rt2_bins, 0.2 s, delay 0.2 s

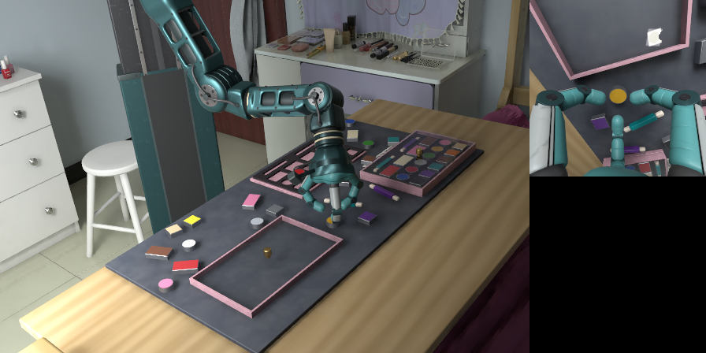R 447 284 37, 0 0 -100, -98 20 0, 39, tips 0 -28 137, 24 14 137, -24 14 137. Base. Camera 1492 -46 730, -87 16 -47, 23 97 -10

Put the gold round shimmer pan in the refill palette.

0 128 128 125 128 128 128 188 128 128 128 128 128 128 128 128 128 128 128 128
